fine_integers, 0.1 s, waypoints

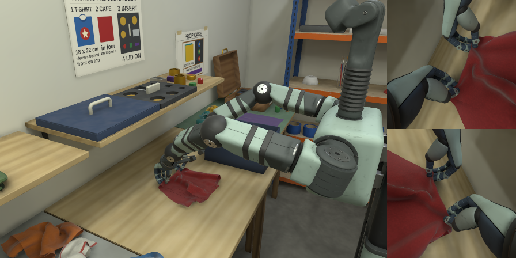R 661 -54 23, 0 0 -100, 90 44 0, 0, tips 14 36 103, 18 48 105, 4 48 104, -11 45 102. L 663 59 23, 0 0 -100, -90 43 0, 1, tips 13 -35 103, 17 -48 105, 4 -48 105, -10 -46 102. Base. Camera 56 915 693, 45 -81 -39, -88 -48 0
66103,-5367,2336,-16555,-26649,19,0,1365,3600,10257,1758,4845,10540,355,4815,10422,-1081,4511,10227,66335,5875,2347,-16743,26566,67,108,1345,-3463,10268,1727,-4830,10478,374,-4832,10461,-1034,-4575,10249,0,0,0

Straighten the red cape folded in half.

66049,-5413,2338,-16547,-26655,19,1831,1265,2300,10457,1758,5545,10540,355,5515,10522,-981,5211,10127,66286,5895,2340,-16740,26571,60,1857,1245,-2263,10468,1727,-5530,10578,374,-5532,10561,-1034,-5475,10249,-2,32,-1
